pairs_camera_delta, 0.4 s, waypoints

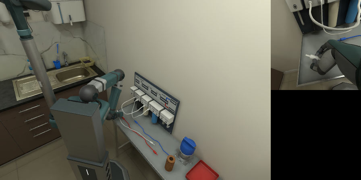R -176 236 1513, -30 12 95, 95 7 29, 3, tips 18 33 107, 18 57 108, 6 45 63. Base. Camera 1933, 3 -81 -59

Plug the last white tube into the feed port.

position x=-32 y=-68 z=-24 rotation rx=-10.6 ry=-4.9 rz=+19.9 grip=-3 thumb thumb_x=+1 thumb_y=+9 thumb_z=-4 index index_x=+2 index_y=-9 index_z=-4 middle middle_x=+0 middle_y=-1 middle_z=+0 | base forward=-1 left=+0 turn_left=+0.0
